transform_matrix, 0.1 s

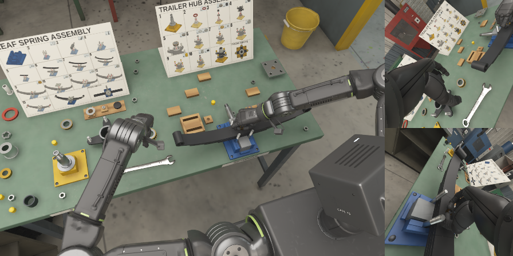R 456 -28 85, 8 3 -100, 31 95 5, 4, tips 14 27 91, 16 49 92, 5 37 60, -8 35 53, -18 34 48. L 452 310 233, 0 0 -100, -90 43 0, 38, tips 13 -5 104, 12 -74 105, 6 -37 62, -8 -34 55, -18 -33 50. Base. Camera 46 322 988, 45 -17 -88, -30 -95 3
right matrix: -0.946 0.313 0.083 0.456 0.316 0.948 0.028 -0.028 -0.070 0.053 -0.996 0.085; gripper: 0.004; thumb: 0.014 0.027 0.091; index: 0.016 0.049 0.092; middle: 0.005 0.037 0.060; ring: -0.008 0.035 0.053; little: -0.018 0.034 0.048
left matrix: -0.429 -0.903 -0.001 0.452 -0.903 0.429 -0.002 0.310 0.002 0.000 -1.000 0.233; gripper: 0.038; thumb: 0.013 -0.005 0.104; index: 0.012 -0.074 0.105; middle: 0.006 -0.037 0.062; ring: -0.008 -0.034 0.055; little: -0.018 -0.033 0.050
base: 0.000 0.000 0.000

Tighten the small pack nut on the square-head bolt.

right matrix: -0.946 0.314 0.083 0.458 0.317 0.948 0.028 -0.029 -0.070 0.052 -0.996 0.085; gripper: 0.001; thumb: 0.016 0.033 0.088; index: 0.016 0.043 0.089; middle: 0.005 0.037 0.059; ring: -0.009 0.035 0.053; little: -0.017 0.034 0.047
left matrix: -0.429 -0.903 -0.002 0.453 -0.903 0.429 -0.001 0.309 0.002 0.001 -1.000 0.233; thumb: 0.013 -0.004 0.104; index: 0.013 -0.075 0.105; middle: 0.006 -0.036 0.061; ring: -0.008 -0.034 0.054
